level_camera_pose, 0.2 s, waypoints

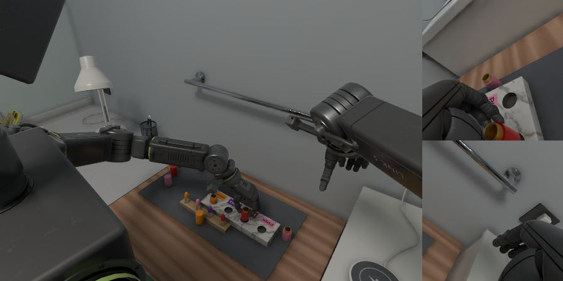R 247 345 409, 0 100 0, 72 0 70, 81, tips 13 -10 103, 18 89 104, 3 90 105, -11 90 102, -24 88 86. L 101 625 567, 0 100 0, -96 0 28, 19, tips 13 -22 104, 21 -54 105, 5 -54 106, -8 -36 47, -18 -35 43. Base. Camera 1478, -1 54 84, 100 1 0
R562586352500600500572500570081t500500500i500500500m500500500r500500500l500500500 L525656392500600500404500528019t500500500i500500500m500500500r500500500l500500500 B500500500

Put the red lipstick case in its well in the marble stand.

L525658392503600501404502528005t501485496i498506498m500508497r500501500
